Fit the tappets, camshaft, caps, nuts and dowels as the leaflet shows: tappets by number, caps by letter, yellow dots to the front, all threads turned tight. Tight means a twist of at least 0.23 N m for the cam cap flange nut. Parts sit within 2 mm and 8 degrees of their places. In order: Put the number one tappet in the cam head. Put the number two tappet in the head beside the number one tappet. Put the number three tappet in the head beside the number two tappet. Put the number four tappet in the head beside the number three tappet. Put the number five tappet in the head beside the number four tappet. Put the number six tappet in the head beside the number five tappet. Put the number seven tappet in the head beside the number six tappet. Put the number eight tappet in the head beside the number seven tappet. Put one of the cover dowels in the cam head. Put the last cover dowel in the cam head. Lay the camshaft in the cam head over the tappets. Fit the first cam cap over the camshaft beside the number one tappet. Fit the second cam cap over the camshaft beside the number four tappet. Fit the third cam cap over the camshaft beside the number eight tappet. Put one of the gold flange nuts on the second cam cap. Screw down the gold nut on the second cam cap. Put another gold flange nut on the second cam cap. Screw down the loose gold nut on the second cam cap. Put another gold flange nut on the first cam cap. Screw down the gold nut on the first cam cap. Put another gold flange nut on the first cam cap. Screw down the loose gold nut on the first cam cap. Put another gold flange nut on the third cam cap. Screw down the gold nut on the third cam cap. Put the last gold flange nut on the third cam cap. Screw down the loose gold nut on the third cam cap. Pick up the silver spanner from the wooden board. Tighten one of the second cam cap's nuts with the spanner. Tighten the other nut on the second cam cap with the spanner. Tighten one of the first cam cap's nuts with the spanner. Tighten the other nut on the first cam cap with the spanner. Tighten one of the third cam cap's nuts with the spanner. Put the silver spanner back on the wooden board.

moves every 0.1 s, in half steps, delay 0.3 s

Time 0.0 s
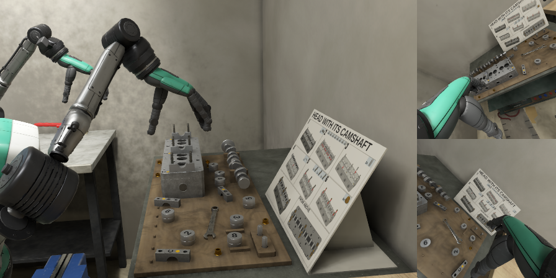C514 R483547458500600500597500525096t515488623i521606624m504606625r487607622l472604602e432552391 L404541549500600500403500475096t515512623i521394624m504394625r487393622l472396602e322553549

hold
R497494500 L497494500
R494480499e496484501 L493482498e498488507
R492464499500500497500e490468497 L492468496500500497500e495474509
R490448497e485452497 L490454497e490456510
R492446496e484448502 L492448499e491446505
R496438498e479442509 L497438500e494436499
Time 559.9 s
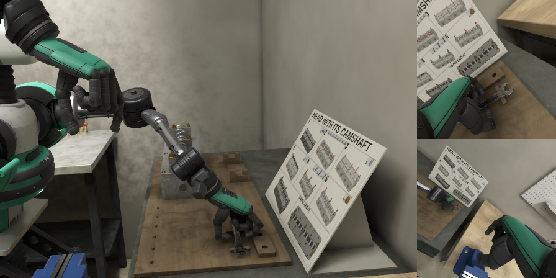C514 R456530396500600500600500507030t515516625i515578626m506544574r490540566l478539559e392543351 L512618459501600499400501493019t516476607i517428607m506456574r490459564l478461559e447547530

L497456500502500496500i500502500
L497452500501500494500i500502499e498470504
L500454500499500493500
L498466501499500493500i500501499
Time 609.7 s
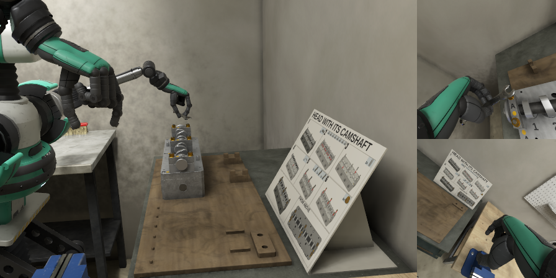C514 R453530408500600500600500507030t515516625i515578626m506544574r490540566l478539559e388542364 L470575637506600503409507459008t515465624i524442624m505442624r490457556l478458551e363551619

L510500467 B496517500
L510498467 B496517500
L510498467 B496517500
L508498468 B497517500
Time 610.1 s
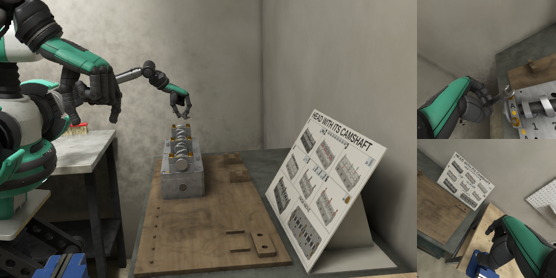C514 R450530415500600500600500507030t515516625i515578626m506544574r490540566l478539559e386542370 L470575637506600503409507459008t514465624i523442624m505442624r490457556l478458551e363550626

L509500470 B497516500
L509500473 B497514500
L509498473 B497513500
L507496469 B497515502
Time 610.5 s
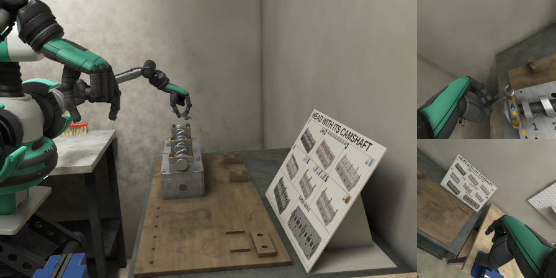C514 R449530422500600500600500507030t515516625i515578626m506544574r490540566l478539559e384542377 L470575638506600503409507459008t514465624i522442624m505442624r490457556l478458551e363549633

L508502481 B496515504
L510514500 B495514504
L512516509497500500500 B496511502
L511512504 B499507499
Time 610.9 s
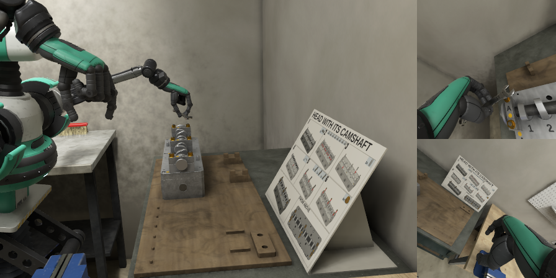C514 R446531422500600501600500506030t515516625i515578626m506544574r490540566l478539559e384542381 L471573633506600504409507460008t514465624i522442624m505442624r490457556l478458551e364549637

L512508499 B500503498
L511506494 B501501498
hold
hold
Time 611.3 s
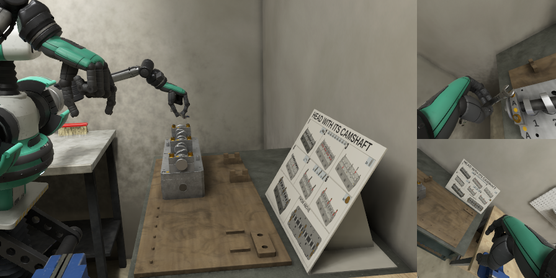C514 R445530431500600500600500507030t515516625i515578626m506544574r490540566l478539559e387541386 L468575639507600503409507459008t514465624i522442624m505442624r490457556l478458551e363549641

hold
hold
hold
hold
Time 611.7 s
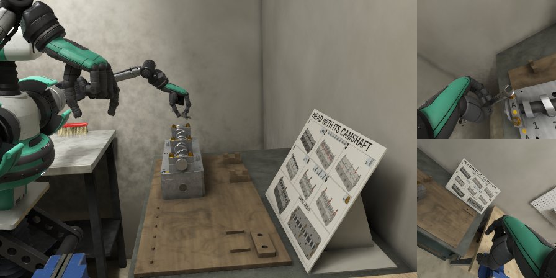C514 R446530430500600500600500507030t515516625i515578626m506544574r490540566l478539559e387541386 L470575638507600503409507459008t514465624i522442624m505442624r490457556l478458551e363549641

hold
hold
R501500504 L496510521504500505500
L491516535506500511500
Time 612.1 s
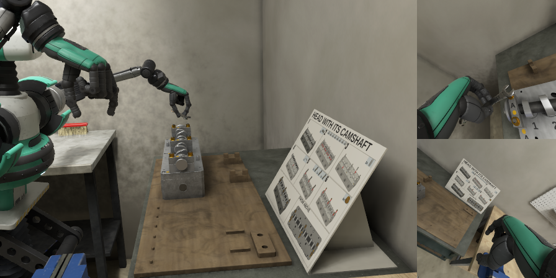C514 R446530430500600500600500507030t515516625i515578626m506544574r490540566l478539559e387541386 L470575637507600503409507459008t514465624i522442624m505442624r490457556l478458551e363549641

L489522539506500511500
L493524533505500509500
L496524524505498506500
L500518513
L502512503501500502500
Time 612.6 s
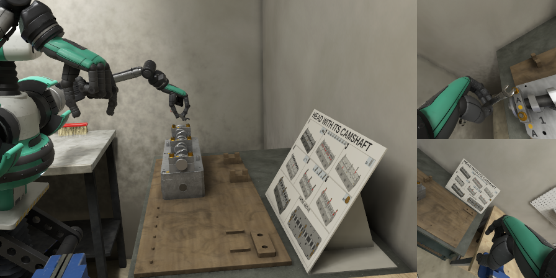C514 R445530430500600500600500507030t515516625i515578626m506544574r490540566l478539559e387541386 L467578643501600507409504459008t514465624i522442624m505442624r490457556l478458551e363549641

L504506502
hold
hold
hold
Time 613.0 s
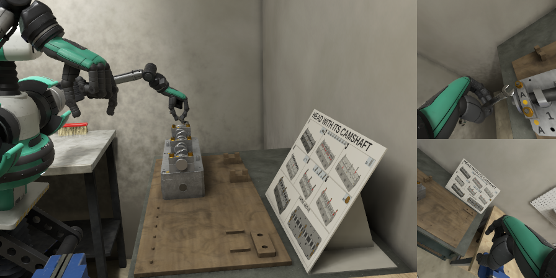C514 R445530430500600500600500507030t515516625i515578626m506544574r490540566l478539559e387541386 L467580645499600509409503459008t514465624i522442624m505442624r490457556l478458551e363549641

Lt501476491m500511495
hold
L507506502
L508508504
Lt503477491i499510496
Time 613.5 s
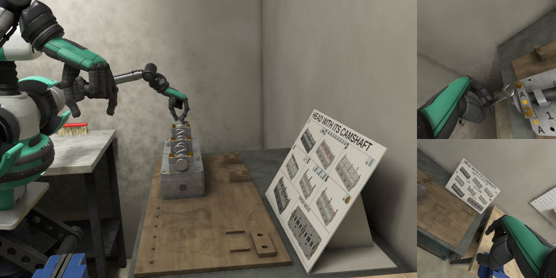C514 R445530430500600500600500507030t515516625i515578626m506544574r490540566l478539559e387541386 L467580645499600509409503459008t513465624i522442624m506442625r490457556l478458551e363549641

hold
Lt503478492i499509497m500510495
hold
L501502502498496501500t502479492
L498502497500488500500
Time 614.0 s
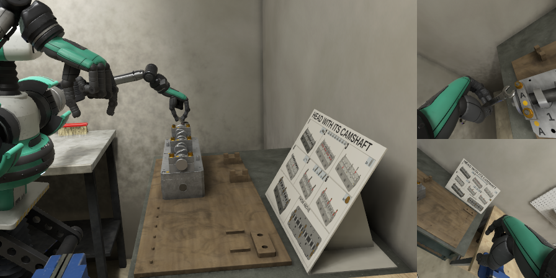C514 R445530430500600500600500507030t515516625i515578626m506544574r490540566l478539559e387541386 L467581645499600509409503459008t513465624i523442624m506442625r490457556l478458551e364549641

L494502495500484500500
L492502493500482500500t502480493i499508497
L492502493501480502500
L491504492501480502500
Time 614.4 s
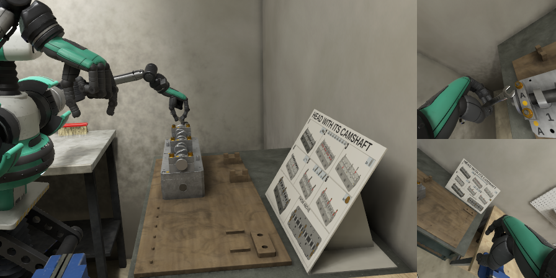C514 R446530430500600500600500507030t515516625i515578626m506544574r490540566l478539559e387541386 L466581645499600509411503454008t513465624i523442625m507442625r490457556l478458551e363549641

L495504494500484503500
L501504492m499509496
L507506492t503481493
L508506494
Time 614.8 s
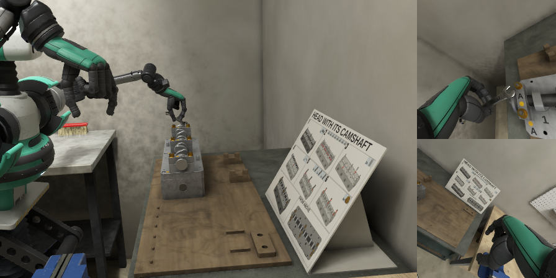C514 R445530430500600500600500507030t515516625i515578626m506544574r490540566l478539559e387541386 L464580643497600509418503443008t513465624i523442625m507442625r490457556l478458551e364549641

L508504497
L508504501
L508504504t502480492m499510495
L509504505500502500500
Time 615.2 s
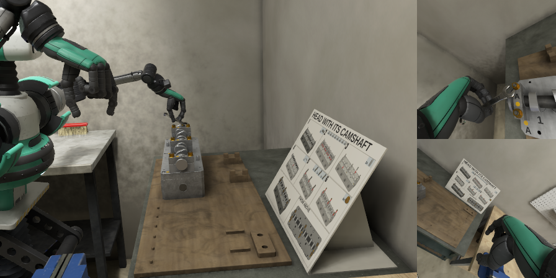C514 R445530430500600500600500507030t515516625i515578626m506544574r490540566l478539559e387541386 L464581641496600509419502441009t514465624i523442625m506442625r490457556l478458551e365548641

L508504504
L508504504500502500500t503478491i499510496m500511494
Lt503476491m500512494
Lt504475490i499510496
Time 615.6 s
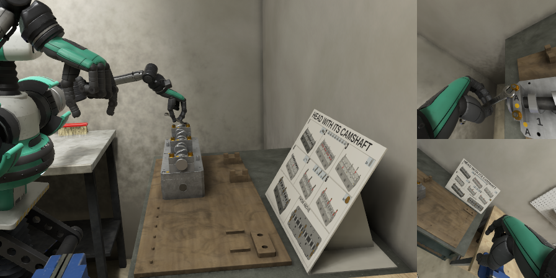C514 R445530430500600500600500507030t515516625i515578626m506544574r490540566l478539559e387541386 L465581641496600509419502442008t513465624i523442625m506442625r490457556l478458551e365548641

hold
hold
hold
hold
L511502507497512500500t504476491
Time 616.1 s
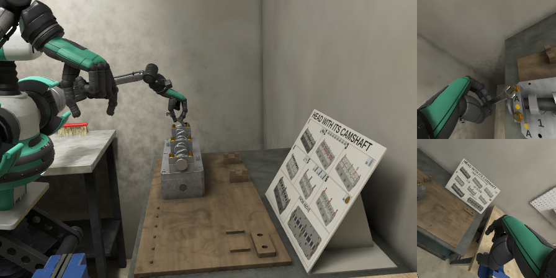C514 R445530430500600500600500507030t515516625i515578626m506544574r490540566l478539559e387541386 L466581641496600509418502442008t514465624i524443624m506442624r490457556l478458551e366548641

L517502509497524500500
L519504511500528500500
L520504510500528500500
L519504508500528500500
L519502508500528500500t503477492i498509497m499511495
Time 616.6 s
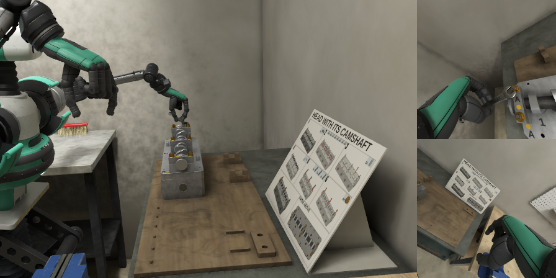C514 R445530430500600500600500507030t515516625i515578626m506544574r490540566l478539559e387541386 L468580642498600509412502453008t514465624i524443624m506442624r490457556l478458551e365548641

L518504507500526500500
L518504504499524498500
L515504503499520498500t504479492i498508497m499511495
L512504503500514500500t504480493m499510495
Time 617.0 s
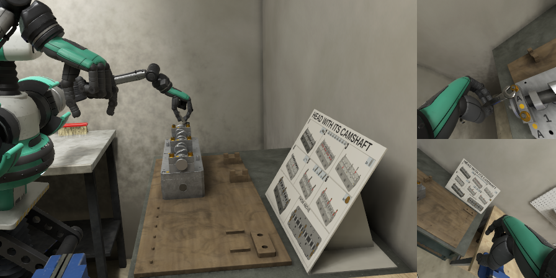C514 R445530430500600500600500507030t515516625i515578626m506544574r490540566l478539559e387541386 L471580643499600510404502471008t514465625i523442625m506442625r490457556l478458551e366548641

L510504503498508501500t503481493
L507504502498504501500t503482493i499507497m500509495
L504504502500502500500
Lt503481493
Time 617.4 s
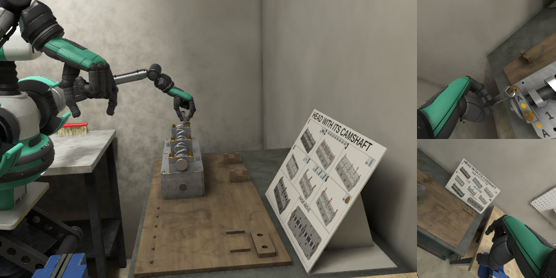C514 R445530430500600500600500507030t515516625i515578626m506544574r490540566l478539559e387541386 L473580643501600509402502482009t514465625i523442625m506442625r490457556l478458551e367548641

L502504503t504477491i499509496m499511495
Lt504474490i499511496m499513494
Lt504473489
Li498512496
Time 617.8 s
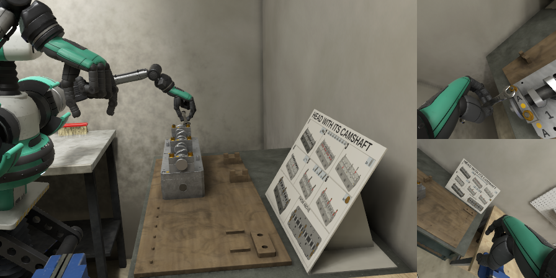C514 R445530430500600500600500507030t515516625i515578626m506544574r490540566l478539559e387541386 L473580643501600510402503482008t514465624i523442624m506442624r490457556l478458551e367548641

L504504502498502501500t504474490i498511496
L506504501498504501500t504475490
L510504500500506500500t504477491i498510496m498512494
L513504500500510500500t503478492m498511495
L513502500500516500500t503479492i498509496m499511495
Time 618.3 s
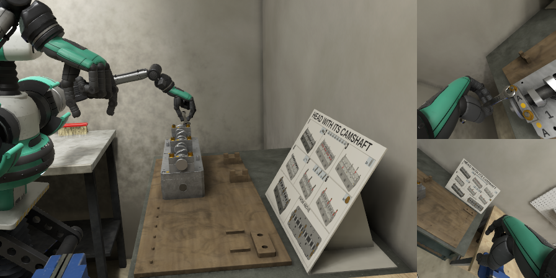C514 R445530430500600500600500507030t515516625i515578626m506544574r490540566l478539559e387541386 L473581643501600509401502483008t514465624i524442625m507442624r490457556l478458551e367548641

L514502502500520500500
L515504503500522500500t504479492i499508497m500510495
L514504502498518501500
L511504501t504478492i498509497m499511495
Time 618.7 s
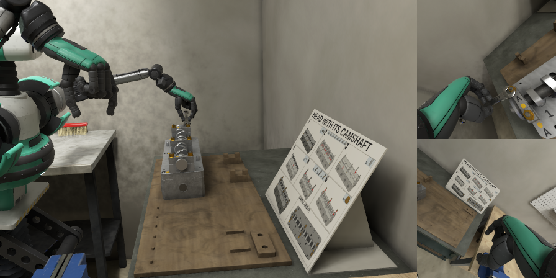C514 R445530430500600500600500507030t515516625i515578626m506544574r490540566l478539559e387541386 L475580643502600510400503493008t514465624i523442624m506442624r490457556l478458551e369548641

L507502502499504498500
hold
hold
hold
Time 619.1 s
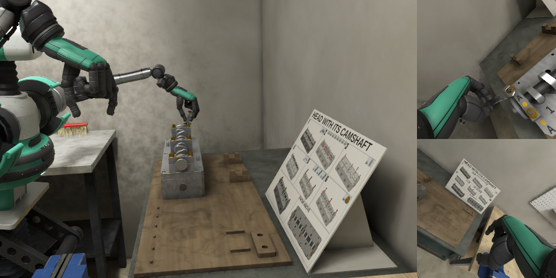C514 R446530430500600500600500507030t515516625i515578626m506544574r490540566l478539559e387541386 L476581643502600509400502501008t514465624i523442625m505442625r490457556l478458551e370548641

L501506502498492501500
R505502504 L497504502498484501500
L497504500
L502504499
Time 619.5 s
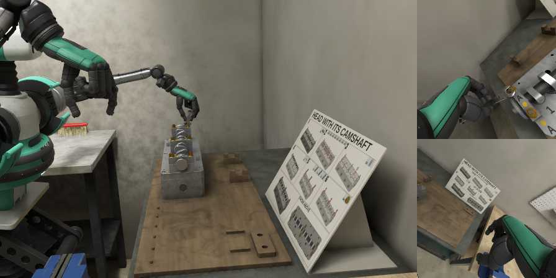C514 R445530430500600500600500507030t515516625i515578626m506544574r490540566l478539559e387541386 L476581643503600509400503500008t514465624i523442625m505442625r490457556l478458551e370548641

L512504499500512500500t503479492m500510495
L521504501500526500500
L524504502500532500500
L524504502500532500500
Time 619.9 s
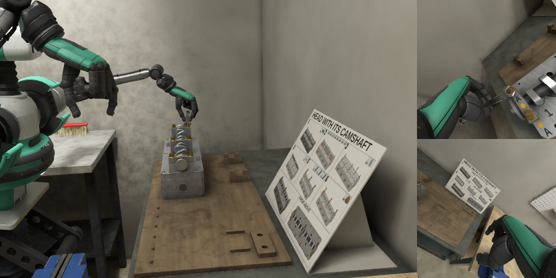C514 R445530430500600500600500507030t515516625i515578626m506544574r490540566l478539559e387541386 L475581642503600509400503497008t514465624i523442625m505442625r490457556l478458551e369548641

L523502500500532500500
L523502500500532500500
L523504500498534501500
L523504497498534501500e517488499
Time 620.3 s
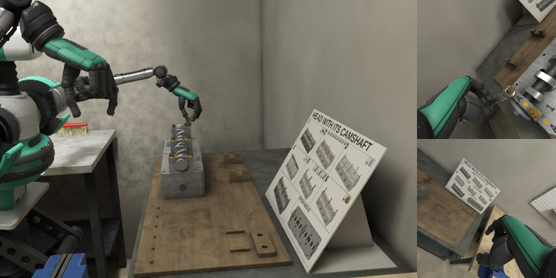C514 R446530430500600500600500507030t515516625i515578626m506544574r490540566l478539559e387541386 L479581642505600509402503519008t514465624i523442625m505442625r490457556l478458551e374547640

L523504497500532500500
L522502496500530500500
L516506498500520500500
hold
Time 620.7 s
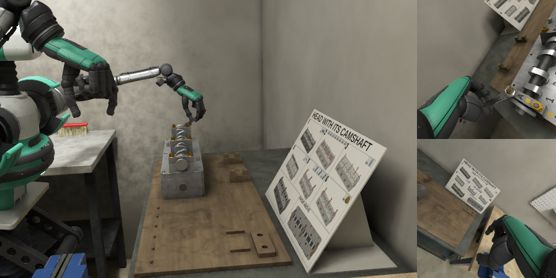C514 R446530430500600500600500507030t515516625i515578626m506544574r490540566l478539559e387541386 L483580641506600507409502541008t514465624i523442625m505442624r490457556l478458551e380546639

hold
hold
L510502500500508500500
L516504498500516500500
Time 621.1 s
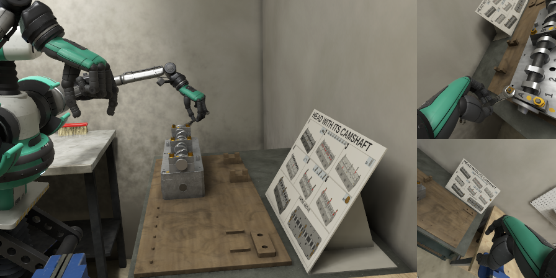C514 R445530430500600500600500507030t515516625i515578626m506544574r490540566l478539559e387541386 L484581640507600507413502549008t514466625i523442625m505442624r490457556l478458551e383546638

L518504497498522501500
L518504497498520501500
L513502497500514500500
L510504500
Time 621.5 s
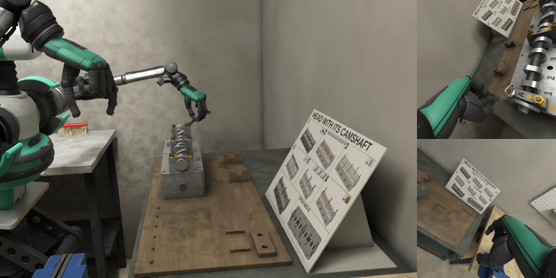C514 R445530430500600500600500507030t515516625i515578626m506544574r490540566l478539559e387541386 L485581639507600506418502557009t514466625i523443625m505442624r490457556l478458551e386545637

hold
hold
hold
L505504504498492501500
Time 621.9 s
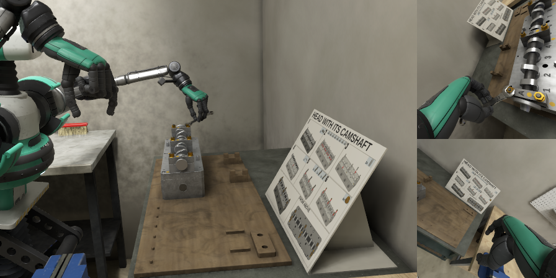C514 R445530430500600500600500507030t515516625i515578626m506544574r490540566l478539559e387541386 L486581639508599506422502562009t514466625i523443624m505443624r490457556l478458551e388545637

L501502507498486501500
L497502510498482501500
L497504510500484500500
L500504510500490500500t503477492
L504504512500498500500
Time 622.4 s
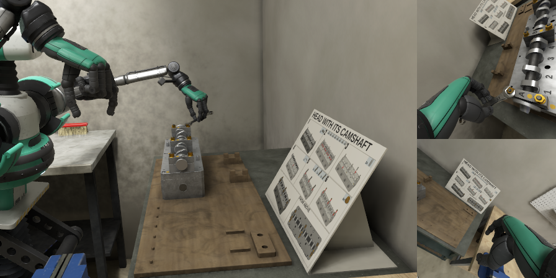C514 R446530430500600500600500507030t515516625i515578626m506544574r490540566l478539559e387541386 L485580639507600506417502556008t514466624i523443625m505442624r490457556l478458551e386545637

L507504512
L510504513498502501500
L510504513t502479492
L508504514
